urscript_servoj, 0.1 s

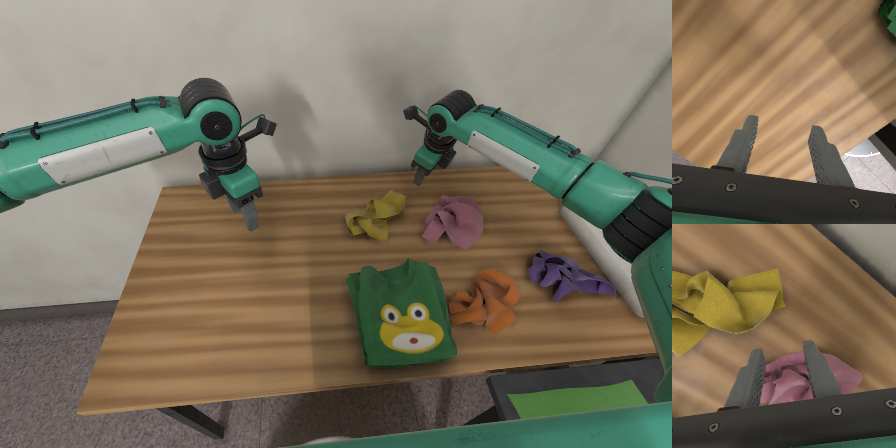R joints 68 39 -69 77 64 -80 -10, 745 -293 892, 25 0 -97, 69 -71 18, 38. L joints 86 35 -85 106 87 -94 15, 556 124 988, 0 0 -100, -82 -58 1, 50. Torso joints 640. Base. Head -6 49. Camera 134 -8 1428, 65 -6 -75, -10 -100 0
servoj([1.1925, 0.6812, -1.2124, 1.3458, 1.1124, -1.3996, -0.1723]) # right
rq_move(168) # right
servoj([1.4927, 0.6171, -1.4748, 1.8449, 1.5244, -1.6320, 0.2691]) # left
rq_move(140) # left
set_torso([0.640])
set_base([0.000, 0.000, 0.0000])
set_head([-0.0981, 0.8489])

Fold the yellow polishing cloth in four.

servoj([1.1872, 0.6518, -1.2009, 1.2873, 1.1453, -1.3863, -0.2167]) # right
set_base([0.000, 0.000, 0.0002])
